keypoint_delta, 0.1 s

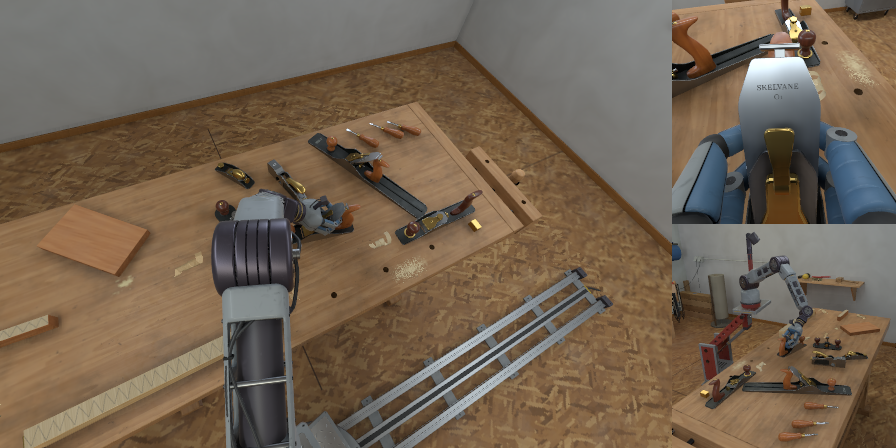R 92 840 471, 76 62 22, 27 0 -96, 0, tips 18 -10 144, 18 -1 141, -18 5 143, -18 -5 143. Base. Camera 948, 10 87 48, 99 -11 0

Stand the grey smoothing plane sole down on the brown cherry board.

R501495500496503498496503498t500524485i500471479m500466477r500536475
